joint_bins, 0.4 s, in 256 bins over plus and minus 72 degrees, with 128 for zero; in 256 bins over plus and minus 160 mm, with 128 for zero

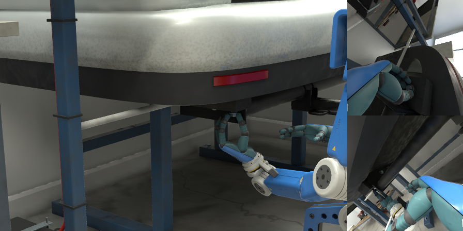R joints -25 18 -35 123 86 -15 6, 346 46 98, 12 99 1, 99 -12 0, 96, tips 15 -12 123, 21 106 124, 4 106 125. L joints 2 17 -30 84 50 88 114, 453 247 180, 0 1 100, -76 -65 1, 15, tips 14 -30 124, 24 -61 125, 6 -59 124. Torso joints 110. Base. Camera -427 1580 547, 62 -75 -22, -78 -63 -2

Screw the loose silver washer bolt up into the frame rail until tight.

128 128 128 128 128 128 128 255 128 128 128 128 128 128 128 128 128 133 165 105 136 122 118 199 23 128 124 128 128 131 128 129 129 129 128 128 128 128
